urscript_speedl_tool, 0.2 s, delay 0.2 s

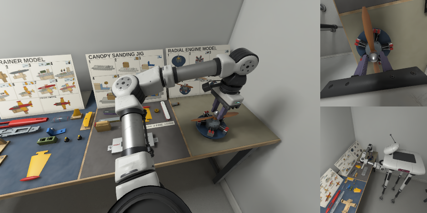R 245 372 359, -1 100 0, -25 0 97, 34. Base. Head -11 43. Camera 497, 0 68 73, 100 0 0

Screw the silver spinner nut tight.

speedl(in_tool([0.001, 0.006, 0.002, 0.02, 0.00, -2.03]), a=5)
rq_move(175)
set_base([0.000, 0.000, 0.00])
set_head([0.00, 0.00])
